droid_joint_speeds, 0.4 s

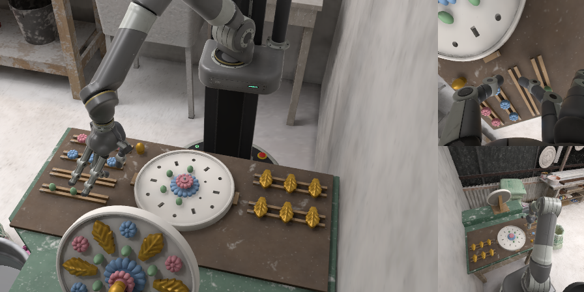R joints 35 37 4 97 -17 54 -12, 546 -301 862, 0 1 -100, 85 -53 -1, 30, tips 0 -27 176, 30 124 157, 0 26 178, -30 125 157. Torso joints 714. Camera 1484 138 1959, -70 -8 -70, -16 99 4

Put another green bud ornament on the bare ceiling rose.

[0.30, 0.54, 0.13, -1.01, -0.32, 0.59, -1.13, 0.80, 0.000, 0.000, 0.000, 0.000, 0.000, 0.000, 0.000, 0.000, 0.000, 0.000, 0.000, 0.000, 0.001]
